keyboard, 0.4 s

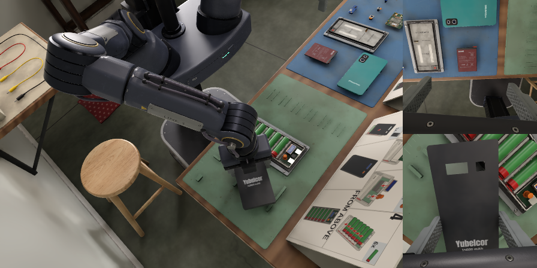R -13 682 304, 5 100 5, 99 -6 15, 79. L 259 508 695, 0 100 0, -77 0 -64, 110. Base. Camera 742, -17 84 52, 98 20 0

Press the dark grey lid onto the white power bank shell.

R> d18 r1 w34 e45 j2 x11
